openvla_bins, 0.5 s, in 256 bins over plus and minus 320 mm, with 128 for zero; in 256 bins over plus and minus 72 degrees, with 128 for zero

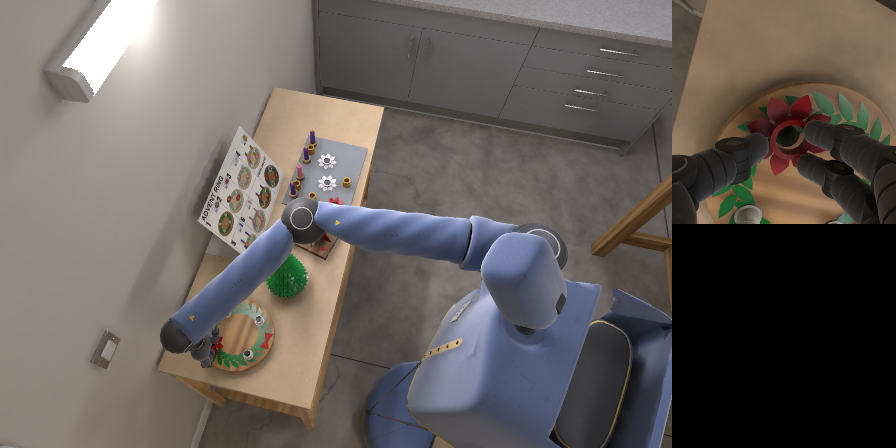R -407 393 1484, -2 34 94, -7 -94 33, 25, tips 0 -24 176, 15 26 178, -15 22 177. Base. Camera 1576, 1 -49 -87

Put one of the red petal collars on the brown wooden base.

128 131 132 130 130 128 17 128 128 128 128 128 128 128 128 128 128 128 128
